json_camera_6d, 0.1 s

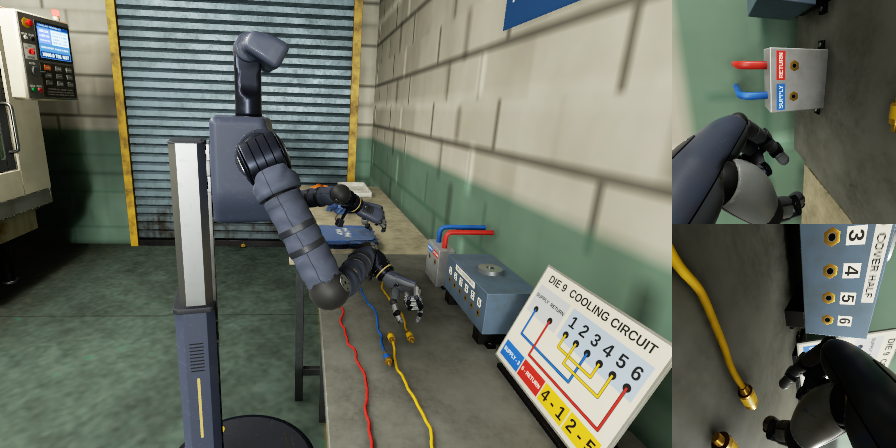R 205 265 1141, 4 86 -51, 100 1 9, 20, tips 15 22 125, 15 70 125, 7 44 75, -10 40 66, -22 39 60. L 156 19 1569, 24 51 83, -93 -12 34, 20, tips 15 -23 124, 15 -71 126, 6 -44 74, -10 -40 66, -22 -39 60. Base. Camera 1459, 3 -96 -27
{"right": {"position": [0.205, 0.265, 1.141], "rotation": [-0.084, 0.514, 0.853, 0.996, 0.008, 0.093], "gripper": 0.020, "thumb": [0.015, 0.022, 0.125], "index": [0.015, 0.070, 0.125], "middle": [0.007, 0.044, 0.075], "ring": [-0.010, 0.040, 0.066], "little": [-0.022, 0.039, 0.060]}, "left": {"position": [0.156, 0.019, 1.569], "rotation": [-0.277, 0.852, -0.444, -0.931, -0.123, 0.344], "gripper": 0.020, "thumb": [0.015, -0.023, 0.124], "index": [0.015, -0.071, 0.126], "middle": [0.006, -0.044, 0.074], "ring": [-0.010, -0.040, 0.066], "little": [-0.022, -0.039, 0.060]}, "base": [0.000, 0.000, 0.000]}

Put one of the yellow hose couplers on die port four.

{"right": {"position": [0.208, 0.282, 1.141], "rotation": [-0.089, 0.506, 0.858, 0.995, 0.010, 0.097], "gripper": 0.020, "thumb": [0.015, 0.022, 0.125], "index": [0.015, 0.070, 0.125], "middle": [0.007, 0.044, 0.074], "ring": [-0.010, 0.040, 0.066], "little": [-0.021, 0.039, 0.059]}, "left": {"position": [0.156, 0.019, 1.569], "rotation": [-0.277, 0.852, -0.444, -0.931, -0.124, 0.343], "gripper": 0.019, "thumb": [0.015, -0.023, 0.124], "index": [0.015, -0.071, 0.126], "middle": [0.006, -0.044, 0.074], "ring": [-0.010, -0.040, 0.066], "little": [-0.021, -0.039, 0.060]}, "base": [0.000, 0.000, 0.000]}
